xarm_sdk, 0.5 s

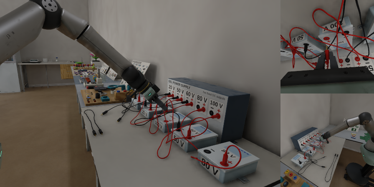R 747 37 121, 62 -37 -69, 51 86 0, 13. Base. Camera 236 -508 375, 55 80 -25, 83 -56 3
arm.set_servo_cartesian([747.3, 36.7, 120.9, -179.7, 46.2, 149.5])
arm.set_gripper_position(98)
base.move(0.0, 0.0, 0.0)

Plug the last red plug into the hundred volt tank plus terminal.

arm.set_servo_cartesian([731.6, 45.6, 105.8, -179.1, 46.5, 149.9])
arm.set_gripper_position(0)
